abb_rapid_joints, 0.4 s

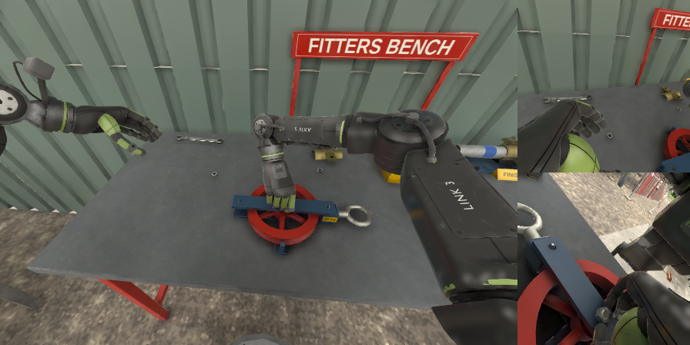R joints 99 17 -111 70 -51 105 39, 447 -118 56, -2 2 -100, -98 -18 1, 12, tips 18 28 106, 17 66 108, 6 44 73, -10 40 64, -22 39 58. L joints 66 53 -34 92 95 -75 35, 534 211 240, -12 -66 -74, -98 20 -1, 61, tips 15 -9 125, 21 -85 126, 4 -85 125, -12 -85 122, -27 -87 109. Torso joints 379. Base. Head -7 42. Camera 107 -9 495, 74 -9 -67, -12 -99 0
T_ROB_R: MoveAbsJ [98.7,16.9,-110.8,69.7,-51.2,105.0,39.0], vmax, fine, tool0;
T_ROB_R: g_MoveTo 11.6;
T_ROB_R: Set_thumb [17.7,28.2,106.4];
T_ROB_R: Set_index [17.4,65.8,107.6];
T_ROB_R: Set_middle [6.5,43.7,72.9];
T_ROB_R: Set_ring [-9.7,39.9,64.4];
T_ROB_R: Set_little [-21.5,39.3,57.7];
T_ROB_L: MoveAbsJ [65.8,52.6,-34.4,92.3,95.1,-74.8,34.6], vmax, fine, tool0;
T_ROB_L: g_MoveTo 61.0;
T_ROB_L: Set_thumb [14.8,-8.7,124.6];
T_ROB_L: Set_index [21.1,-84.6,125.6];
T_ROB_L: Set_middle [3.9,-84.9,125.2];
T_ROB_L: Set_ring [-12.3,-84.8,121.9];
T_ROB_L: Set_little [-27.3,-87.0,109.1];
Set_torso [379.5];
Set_base [0.0,0.0,0.0];
Set_head [-7.0,41.8];

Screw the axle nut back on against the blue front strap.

T_ROB_R: MoveAbsJ [104.4,12.0,-115.9,82.8,-69.0,106.9,3.6], vmax, fine, tool0;
T_ROB_R: g_MoveTo 11.5;
T_ROB_R: Set_index [17.3,65.5,107.4];
T_ROB_R: Set_middle [6.5,43.7,74.4];
T_ROB_R: Set_ring [-9.7,39.9,65.0];
T_ROB_R: Set_little [-21.4,39.3,58.7];
T_ROB_L: MoveAbsJ [65.9,52.5,-34.5,92.3,95.0,-74.8,34.7], vmax, fine, tool0;
T_ROB_L: g_MoveTo 61.2;
T_ROB_L: Set_thumb [14.9,-8.7,124.6];
T_ROB_L: Set_index [21.1,-84.4,125.6];
T_ROB_L: Set_middle [3.9,-85.2,125.4];
T_ROB_L: Set_ring [-12.3,-85.4,122.1];
T_ROB_L: Set_little [-27.2,-86.4,109.2];
